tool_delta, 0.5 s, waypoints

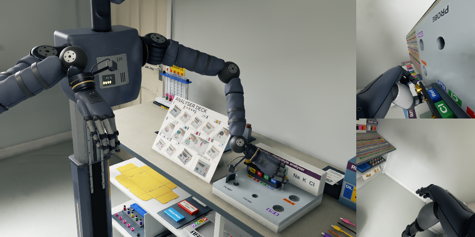R -183 435 876, 0 100 0, 65 0 -76, 96, tips 15 -12 123, 21 106 124, 4 106 125, -13 107 122, -28 104 102. L 446 786 1292, 80 54 26, -31 0 95, 16, tips 17 -28 124, 15 -73 125, 6 -45 63, -10 -43 56, -22 -41 51. Base. Camera 894, 1 39 92, 100 -3 0

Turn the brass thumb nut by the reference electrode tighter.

R501501500t500500500 L499497501453500470509t498509501i500499500m500501511r500501507l500502507 B500500500
